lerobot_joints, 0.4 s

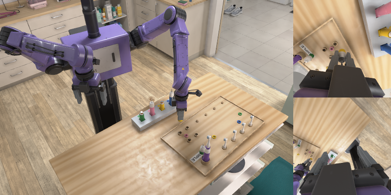R joints 152 28 46 94 109 104 -137, 475 -159 366, -1 0 -100, -57 -82 0, 94. L joints 136 24 19 100 -28 -56 -74, 522 247 114, 1 0 -100, -88 47 -1, 25. Torso joints 787. Base. Camera 1244 -270 1004, -69 32 -65, 46 89 -5
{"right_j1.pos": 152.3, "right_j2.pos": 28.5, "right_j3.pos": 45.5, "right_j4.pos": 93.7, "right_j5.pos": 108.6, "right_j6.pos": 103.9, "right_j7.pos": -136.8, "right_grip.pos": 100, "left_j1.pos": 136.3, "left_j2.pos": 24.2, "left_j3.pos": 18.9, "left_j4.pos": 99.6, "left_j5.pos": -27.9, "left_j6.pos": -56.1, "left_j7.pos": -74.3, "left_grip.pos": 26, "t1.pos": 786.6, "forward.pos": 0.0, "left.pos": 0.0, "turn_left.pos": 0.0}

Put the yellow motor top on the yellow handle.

{"right_j1.pos": 152.4, "right_j2.pos": 28.5, "right_j3.pos": 45.6, "right_j4.pos": 93.8, "right_j5.pos": 108.5, "right_j6.pos": 103.8, "right_j7.pos": -136.7, "right_grip.pos": 100, "left_j1.pos": 158.3, "left_j2.pos": 20.6, "left_j3.pos": 9.9, "left_j4.pos": 126.6, "left_j5.pos": -24.8, "left_j6.pos": -46.5, "left_j7.pos": -52.7, "left_grip.pos": 0, "t1.pos": 786.6, "forward.pos": 0.0, "left.pos": -0.1, "turn_left.pos": 0.0}
